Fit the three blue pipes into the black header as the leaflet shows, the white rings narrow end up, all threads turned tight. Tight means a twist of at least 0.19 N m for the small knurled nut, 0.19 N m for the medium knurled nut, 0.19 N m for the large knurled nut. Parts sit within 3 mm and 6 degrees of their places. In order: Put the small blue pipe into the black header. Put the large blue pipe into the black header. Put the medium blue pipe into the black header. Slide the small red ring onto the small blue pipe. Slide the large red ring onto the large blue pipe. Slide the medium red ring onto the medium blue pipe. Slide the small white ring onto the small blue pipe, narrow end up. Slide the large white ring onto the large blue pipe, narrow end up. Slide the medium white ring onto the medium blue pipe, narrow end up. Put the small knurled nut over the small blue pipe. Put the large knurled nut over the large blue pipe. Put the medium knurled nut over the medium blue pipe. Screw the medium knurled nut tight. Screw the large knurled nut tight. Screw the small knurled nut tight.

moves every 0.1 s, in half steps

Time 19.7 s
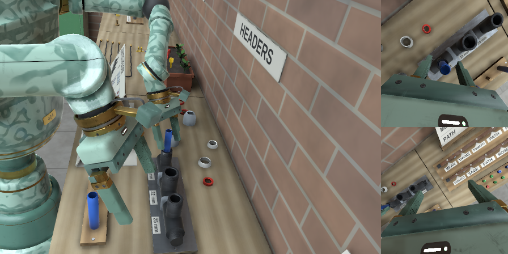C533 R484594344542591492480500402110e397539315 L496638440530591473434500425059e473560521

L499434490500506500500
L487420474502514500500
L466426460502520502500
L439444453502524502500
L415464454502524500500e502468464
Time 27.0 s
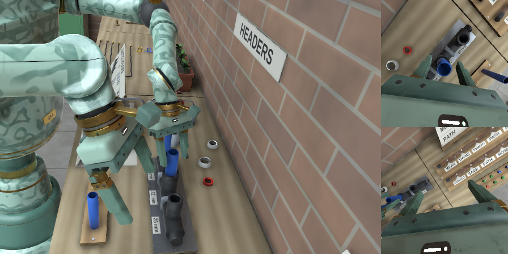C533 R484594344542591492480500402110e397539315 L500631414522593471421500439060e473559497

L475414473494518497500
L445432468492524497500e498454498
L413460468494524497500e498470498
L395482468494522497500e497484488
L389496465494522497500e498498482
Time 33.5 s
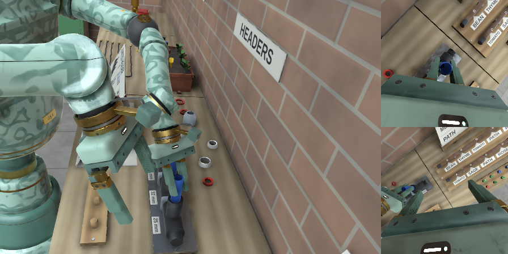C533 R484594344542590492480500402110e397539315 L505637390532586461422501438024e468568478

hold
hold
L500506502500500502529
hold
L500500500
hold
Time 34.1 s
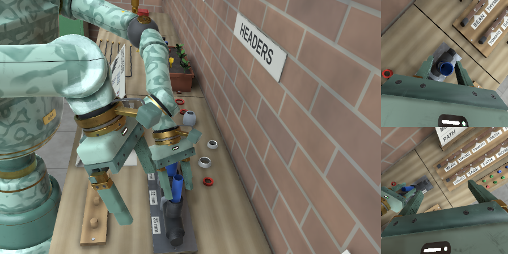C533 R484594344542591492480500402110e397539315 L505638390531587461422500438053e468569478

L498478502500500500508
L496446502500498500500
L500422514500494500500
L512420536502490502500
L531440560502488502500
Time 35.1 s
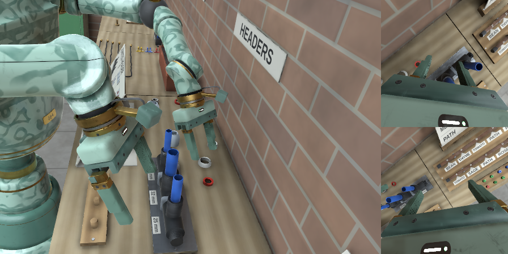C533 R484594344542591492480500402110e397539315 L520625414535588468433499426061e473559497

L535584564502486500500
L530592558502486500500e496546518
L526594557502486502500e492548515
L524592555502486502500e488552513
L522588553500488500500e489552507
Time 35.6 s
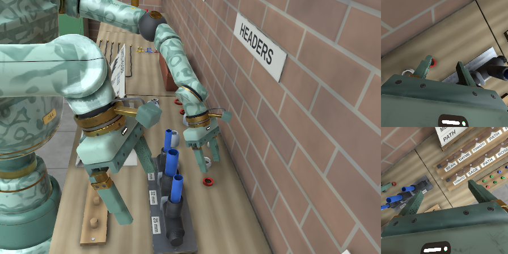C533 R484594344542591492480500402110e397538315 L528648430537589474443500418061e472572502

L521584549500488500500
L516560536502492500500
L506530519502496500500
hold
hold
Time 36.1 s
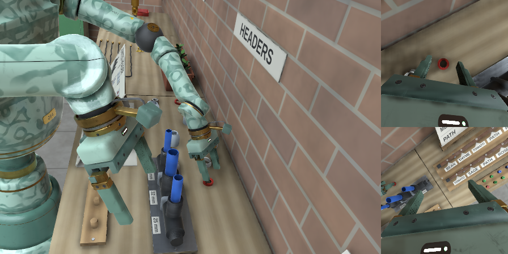C533 R484594344542591492480500402110e397538315 L531661438539589476448500415061e470580502

hold
L498520500
L496540500
L494546499
L496536500
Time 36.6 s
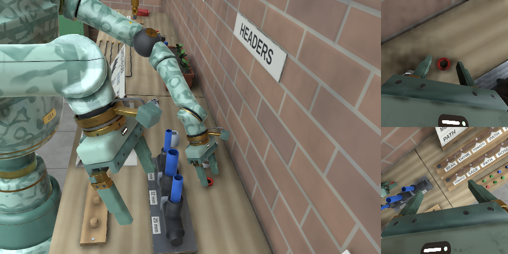C533 R484594344542591492480500402110e397538315 L531668438539589477448500415061e469584499

L498522500
hold
hold
hold
L500500502498500500462
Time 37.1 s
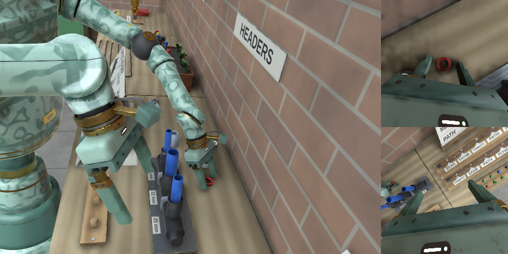C533 R484594344542590492480500402110e397538315 L530670438539589477448501415061e468585498

L500498502
hold
L500492502
L496462504500502500460
L493428505500504500468
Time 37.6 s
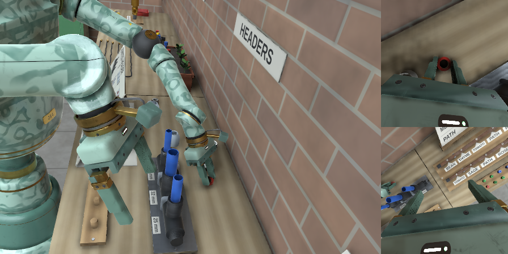C533 R484594344542591492480500402110e397538315 L530667438539589476447500415032e469583501

L489404509500506500500
L481396512500506500500
L464396516500508500500
L450402516502508502500
L440408517502508502500
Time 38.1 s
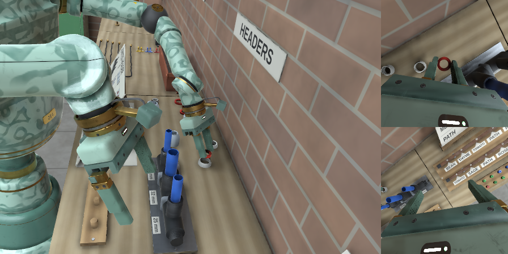C533 R484594344542591492480500402110e397538315 L523642441538589474443500418032e473566515

L433410519500508502500
L429414520500508500500e492436551
L423420519502508500500
L413440518502508502500
L403460517500508502500
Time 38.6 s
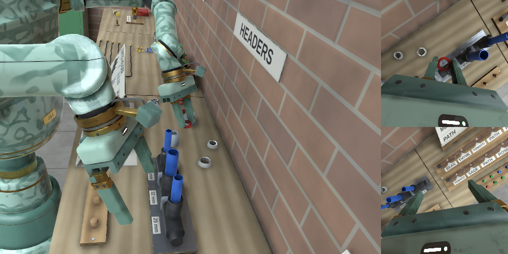C533 R484594344542591492480501402110e397539315 L504622445536589471437500422032e470551529

L404490513500508502500
L415510508500506500500
L447512504502504500500
L480506502
hold
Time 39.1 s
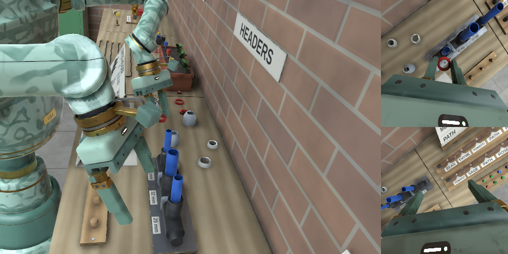C533 R484594344542591492480500402110e397539315 L488622447534589470434501425032e469551533

hold
L518504480
L537512460e514506461
L535520462e512510461
L523524476498500500500e507514477
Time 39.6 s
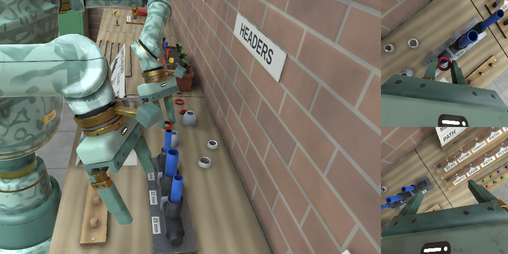C533 R484594344542591492480500402110e397539315 L493624442534589471434500425032e471552526

L509534491498500500500
L500550500
L500560500
L500566500
L500558500
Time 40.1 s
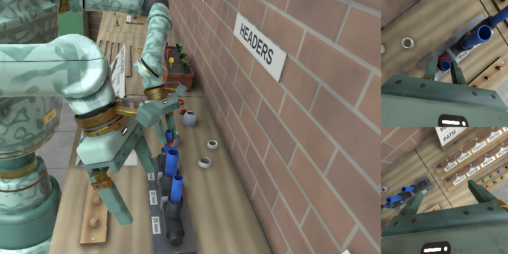C533 R484594344542591492480500402110e397538315 L495638440534589470434500425032e472561523

L498544502
L498522502
L498508500
hold
hold
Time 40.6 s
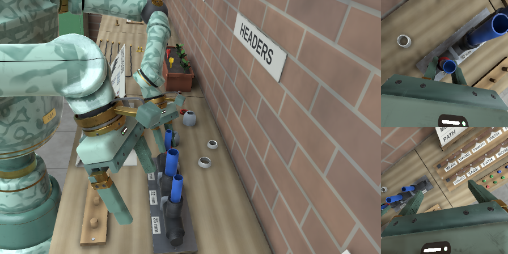C533 R484594344542591492480500402110e397538315 L495644440534589470434500425032e472565523

L500498500500500500520
hold
hold
hold
L498494502500498500521
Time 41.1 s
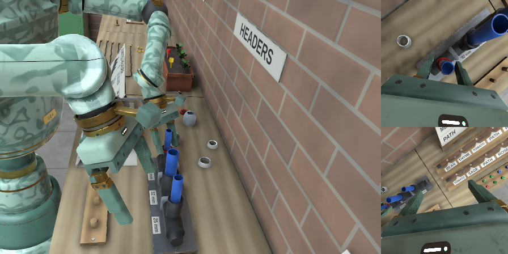C533 R484594344542591492480500402110e397538315 L495644440534589470434500425052e472565523

L495464507500494500500
L492428517500490500500e500452520
L486408535500478500500e494438532
L480408554500466502500e489438545
L486418573500462502500e480446552
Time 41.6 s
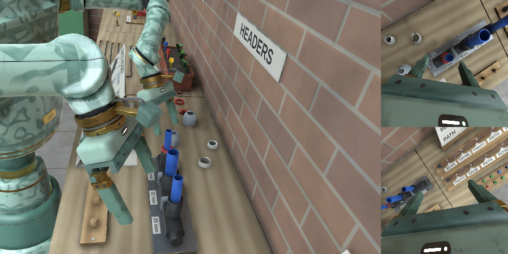C533 R484594344542591492480501402110e397538315 L493629445537589474443500418073e470554529

L494438586502460502500e475458562
L511456600500460502500e466472573
L519480613500460502500e461488578
Re500504500 L525490620502458502500
L525500620502458502500
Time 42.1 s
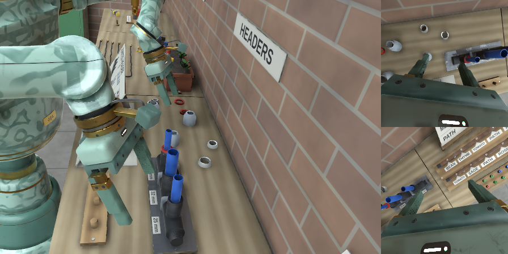C533 R484595344541591492480500402110e397540315 L494617473543590489479498402073e461548548

L525506618502460502500
L517524619502460502500
L517532613500458502500
L514544610500458502500
L512554608502460502500
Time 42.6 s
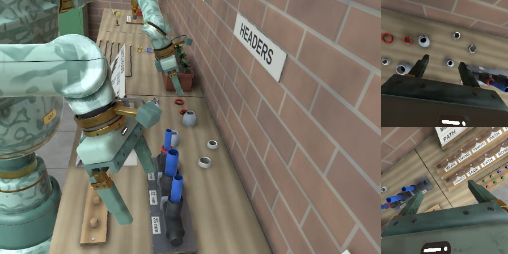C533 R484594344542591492480500402110e397539315 L500623503542591505516498401073e448552563

L510558606502460500500
L508558604500460500500
L507558601500462500500
L507560601500462502500e478512516
L509560602502462502500
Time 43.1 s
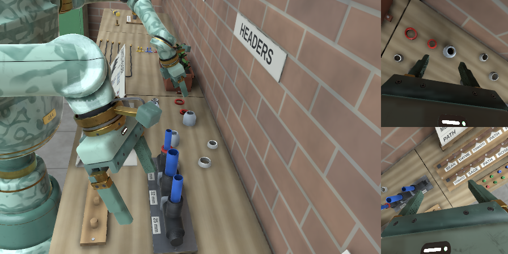C533 R484594344542591492480500402110e397539315 L501637527538591518546498411073e440558570

L509558602502460500500
L507560601500460500500
L507558601500460500500
L505558601500462502500
L505556593500464502500
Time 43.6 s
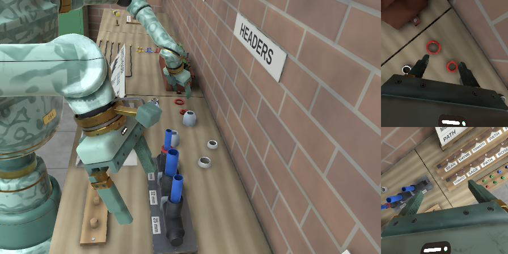C533 R484594344542591492480500402110e397538315 L503653554528591530574499433073e438563571

L505548581500468500500
L503528549500480500500
L500508518
hold
hold
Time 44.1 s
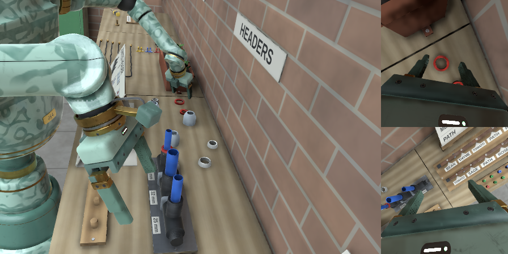C533 R484594344542591492480500402110e397538315 L504661568521592534585500448073e440566570

hold
hold
L494520499
L490540499
L490544499e514516487
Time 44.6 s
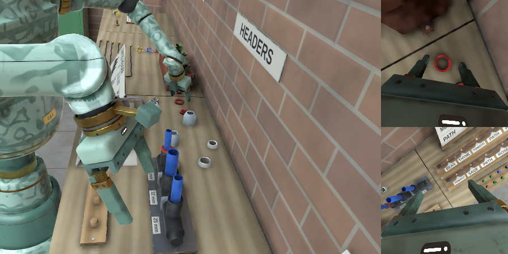C533 R484594344542591492480500402110e397538315 L503667568521592534585500448073e441568569

L496536500e514512487
L498520500
hold
hold
L498502500500500500462
hold
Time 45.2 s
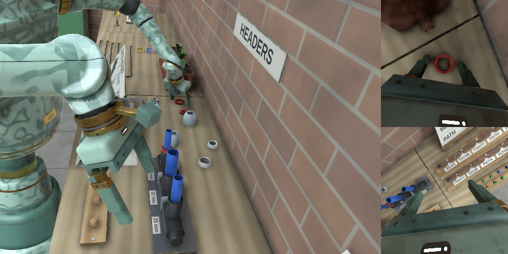C533 R484594344542591492480500402110e397538315 L503670568521591535585501448068e442569567

hold
hold
L502498496500502500490
L501478476500508498490
L500456450500516498500
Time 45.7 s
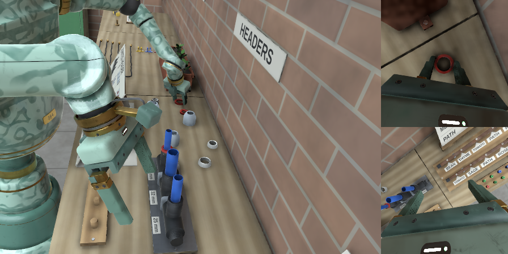C533 R484594344542591492480500402110e397539315 L503669566522591534584500446044e442569568

L496446425500524500500
L498446409500530500500
L499448401500532500500
L499450401500532500500e515480492
L497450401500532502500e522478486
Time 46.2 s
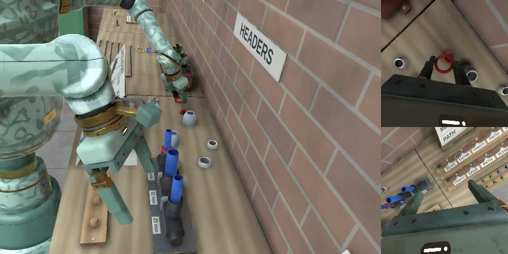C533 R484594344542591492480500402110e397539315 L503655543531591528567500426044e442563568

L497450401500532502500e522482484
L497450401500532500500e524480483
L497450401500532500500
L497450401500532500500
L497450401500532500500
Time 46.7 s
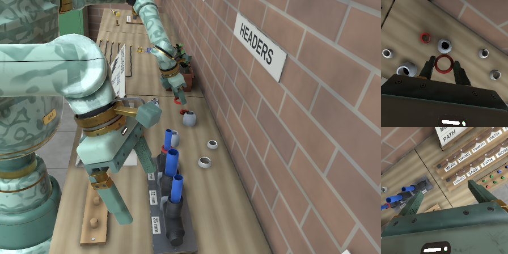C533 R484594344542591492480500402110e397539315 L502642517537591518543500410044e450558563

L495452401498532500500
L493452399498532502500
L491454398500532502500e540474452
L489456398500532500500e541474444
L486460396500532500500e539478442
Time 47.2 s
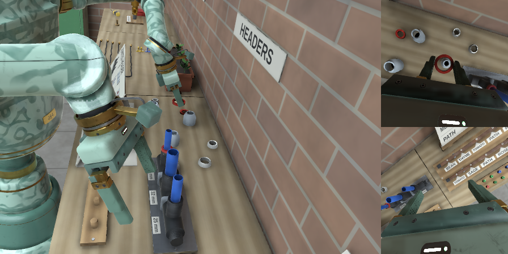C533 R484594344542591492480500402110e397538315 L501630491540591507516500401044e459553551

L484464395498532500500e535480442
L482466395498532500500e533480439
L480468395498532500500e532482433
L476474395500532500500
L476476393500532500500
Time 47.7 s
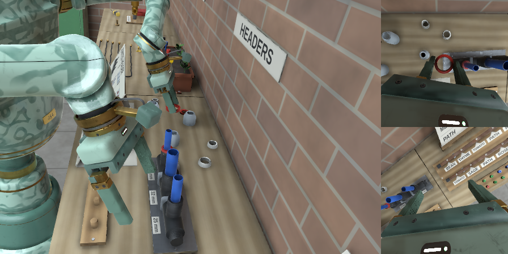C533 R484594344542591492480500402110e397539315 L496621463540591495487500401044e468548534

L476484393500532500500
L476492393498532500500
L476500391498534500500
L478506393498532502500
L481510399498530500500
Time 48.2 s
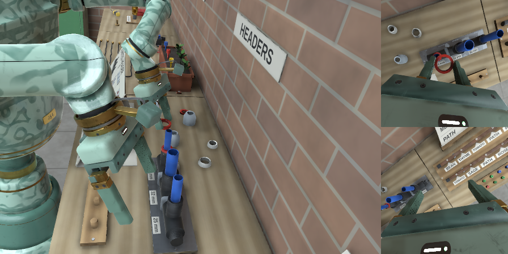C533 R484594344542591492480500402110e397538315 L490620434537592484459500409044e473549512

L483512416498526500500e504512434
L490510450498516500500e501506460
L496504483
hold
hold
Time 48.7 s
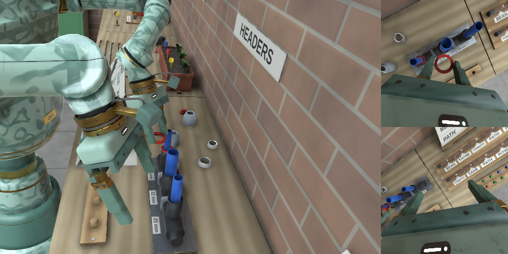C533 R484594344542591492480500402110e397538315 L488622423534591478448500415044e474550503

hold
hold
L528504483
L552510468
L556516466
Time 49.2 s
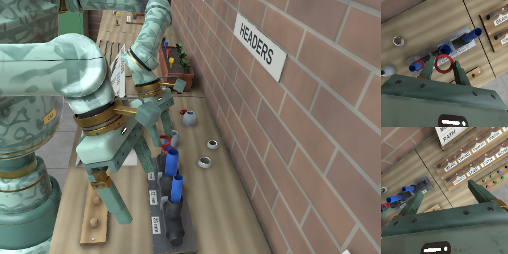C533 R484594344542591492480500402110e397538315 L493623420534592479448500415044e474552500

L543522473
L524532487
L506544497
L500560500
L500570500
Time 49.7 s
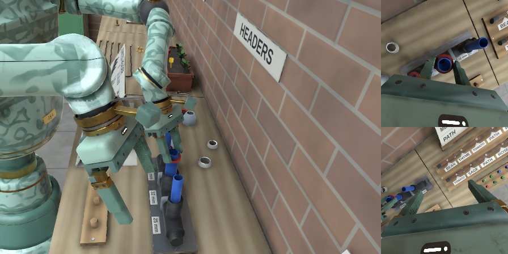C533 R484594344542591492480500402110e397538315 L499631416534591479448500415044e473560496

L500564500
L500548500
L498526502
hold
hold
